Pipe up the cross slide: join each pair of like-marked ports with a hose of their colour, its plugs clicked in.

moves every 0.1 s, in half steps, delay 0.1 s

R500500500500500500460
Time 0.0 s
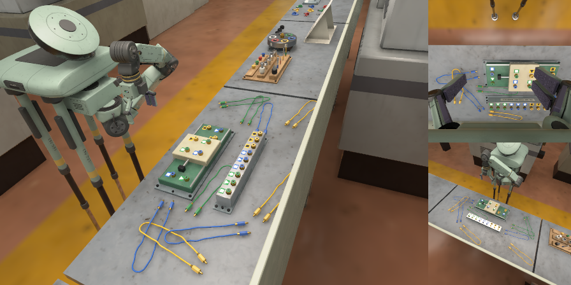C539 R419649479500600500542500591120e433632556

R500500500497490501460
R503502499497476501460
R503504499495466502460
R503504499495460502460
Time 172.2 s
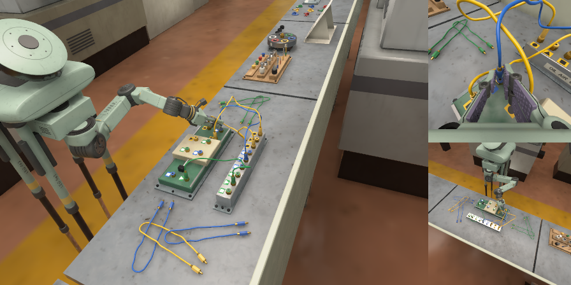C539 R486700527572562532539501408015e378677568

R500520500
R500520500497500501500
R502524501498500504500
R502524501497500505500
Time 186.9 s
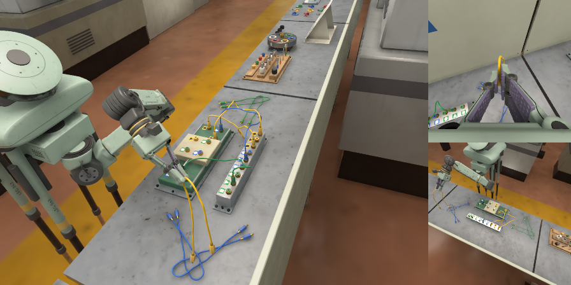C539 R468635380558565451432507427003e435646484

hold
hold
hold
hold
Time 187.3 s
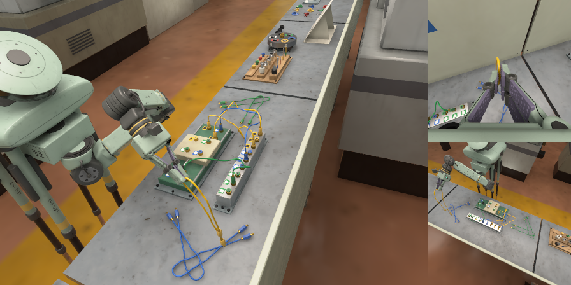C539 R468635380558565451432507427003e435646484

hold
hold
hold
hold
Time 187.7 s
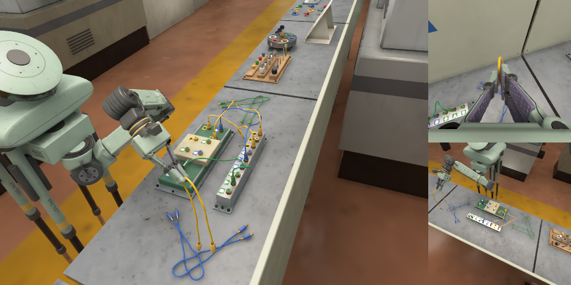C539 R468635380558565451432507427003e435646484

hold
hold
hold
hold
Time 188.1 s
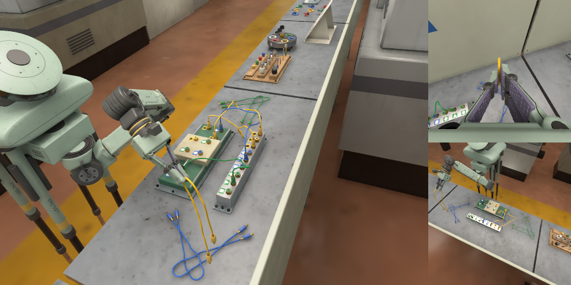C539 R468635380558565451432507427003e435646484

hold
hold
hold
hold
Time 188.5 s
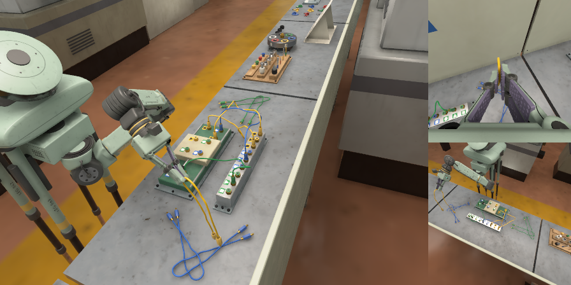C539 R468635380558565451432507427003e435646484

hold
hold
hold
hold
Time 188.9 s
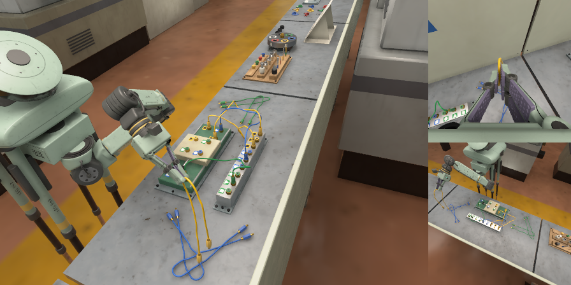C539 R468635380558565451432507427003e435646484

hold
hold
hold
hold
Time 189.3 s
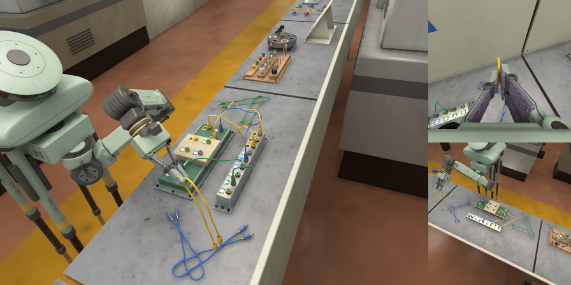C539 R468635380558565451432507427003e435646484

hold
hold
hold
hold
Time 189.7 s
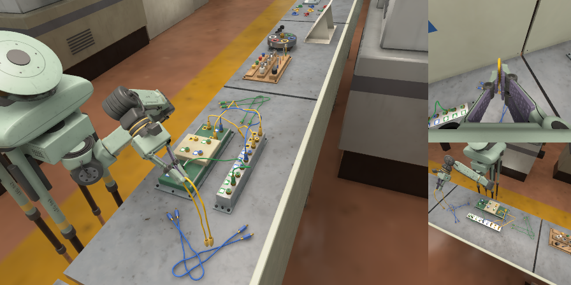C539 R468635380558565451432507427003e435646484

hold
hold
hold
hold
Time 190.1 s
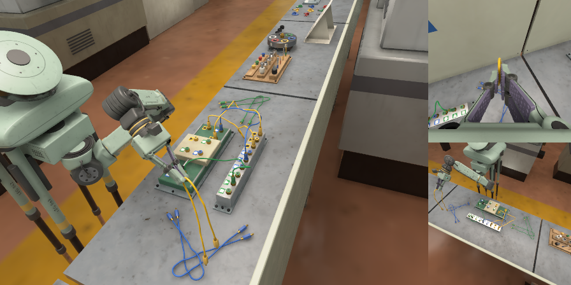C539 R468635380558565451432507427003e435646484

hold
hold
hold
hold
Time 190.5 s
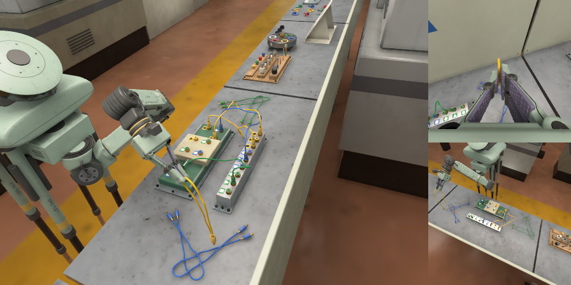C539 R468635380558565451432507427003e435646484

hold
hold
hold
hold
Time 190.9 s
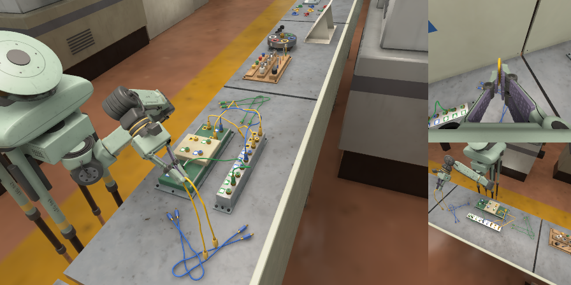C539 R468635380558565451432507427003e435646484

hold
hold
hold
hold
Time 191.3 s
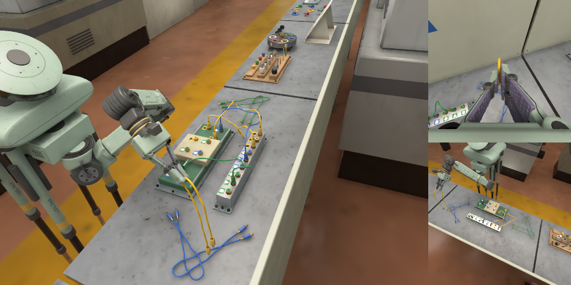C539 R468635380558565451432507427003e435646484

hold
hold
hold
hold
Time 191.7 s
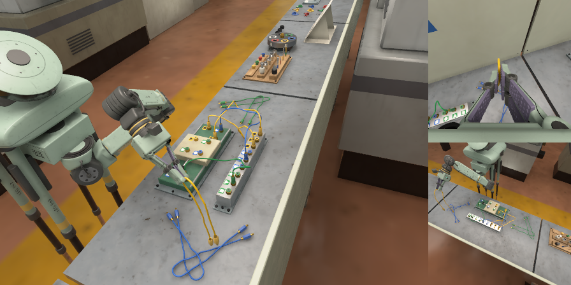C539 R468635380558565451432507427003e435646484

hold
hold
hold
hold
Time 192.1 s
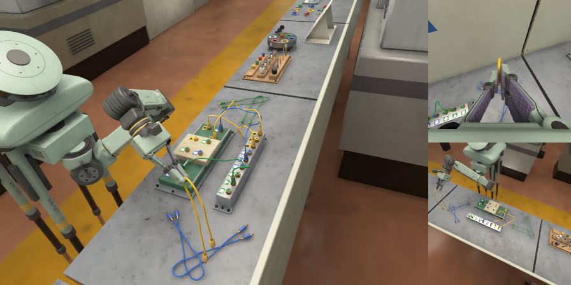C539 R468635380558565451432507427003e435646484

hold
hold
hold
hold
